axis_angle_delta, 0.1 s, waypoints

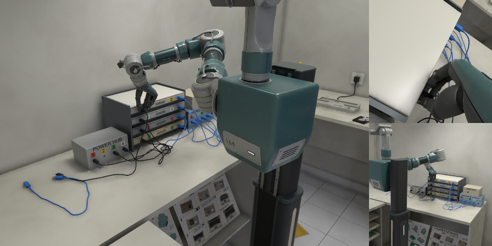R 74 -620 205, 23 -11 -97, -95 -22 -20, 7, tips 16 35 124, 24 58 126, 5 57 125, -10 43 56, -22 42 51. Base. Camera 615 498 639, -52 -76 -38, -82 57 -1

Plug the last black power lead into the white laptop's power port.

position: 0.0 0.1 -0.1; rotation: 0.15 -0.95 -0.28 0.2; gripper: 0.9; thumb: 0.0 -0.1 0.0; index: 0.0 0.1 0.0; middle: 0.1 0.2 0.0; ring: 0.0 0.0 0.0; little: 0.0 0.0 0.0
base: 0.0 0.0 0.0
